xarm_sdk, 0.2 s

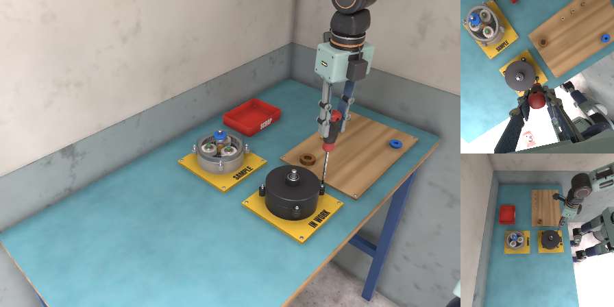R 446 32 1099, 0 1 -100, -33 -94 -1, 31. Base. Camera 83 720 1583, 56 -57 -60, -72 -70 -1
arm.set_servo_cartesian([445.8, 32.2, 1098.6, -179.6, -0.1, -19.3])
arm.set_gripper_position(189)
base.move(0.0, 0.0, 0.0)

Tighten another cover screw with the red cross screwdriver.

arm.set_servo_cartesian([446.5, 33.8, 1098.6, -179.6, -0.1, 9.3])
arm.set_gripper_position(0)
